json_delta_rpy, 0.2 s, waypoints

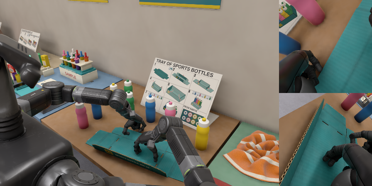R 446 -85 16, 1 1 -100, -1 100 1, 74, tips 14 0 124, 24 92 125, 7 88 124, -10 40 63, -22 40 57. L 523 52 14, -22 8 -97, -92 31 23, 33, tips 16 -15 107, 15 -83 109, 6 -44 74, -10 -40 66, -21 -39 60. Base. Camera -103 -510 699, 68 56 -48, 61 -79 -4

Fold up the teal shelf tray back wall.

{"right": {"position": {"x": -1.0, "y": -3.3, "z": -17.5}, "rotation": {"roll": 0.0, "pitch": 0.6, "yaw": -0.1}, "grip": 0.62, "thumb": {"thumb_x": 0.6, "thumb_y": 4.7, "thumb_z": 0.7}, "index": {"index_x": -0.5, "index_y": -2.3, "index_z": 0.6}, "middle": {"middle_x": -0.4, "middle_y": 0.7, "middle_z": 0.9}, "ring": {"ring_x": -0.1, "ring_y": 0.1, "ring_z": -0.6}, "little": {"little_x": 0.6, "little_y": -0.2, "little_z": -0.8}}, "left": {"position": {"x": -4.8, "y": -1.9, "z": 15.5}, "rotation": {"roll": -0.1, "pitch": 0.7, "yaw": -0.1}, "grip": 0.31, "thumb": {"thumb_x": -0.2, "thumb_y": 0.1, "thumb_z": 0.6}, "index": {"index_x": 1.0, "index_y": 6.5, "index_z": -1.4}, "middle": {"middle_x": 0.2, "middle_y": 0.0, "middle_z": 0.2}, "ring": {"ring_x": -0.1, "ring_y": -0.1, "ring_z": -0.9}, "little": {"little_x": -0.3, "little_y": 0.1, "little_z": -0.6}}}
